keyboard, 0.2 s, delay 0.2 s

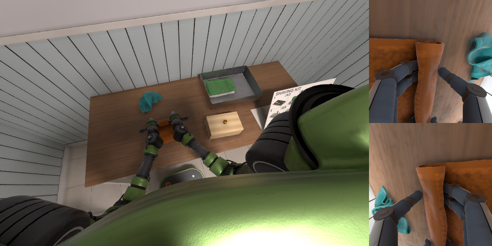R -75 846 433, -15 86 49, 26 51 -82, 26, tips 0 -23 145, 12 21 146, -12 21 146. L -216 847 387, -16 86 49, -27 -51 82, 26, tips 0 22 145, 12 -21 146, -12 -21 146. Base. Camera 875, 0 90 43, 100 0 0

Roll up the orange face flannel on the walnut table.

R> d1 r2 s4 k3 l1 z13 thumb 0 -1 0 index 0 1 0 L> d2 r1 s3 k3 l1 z18 thumb 0 1 0 index 0 -3 0 middle 0 -3 0
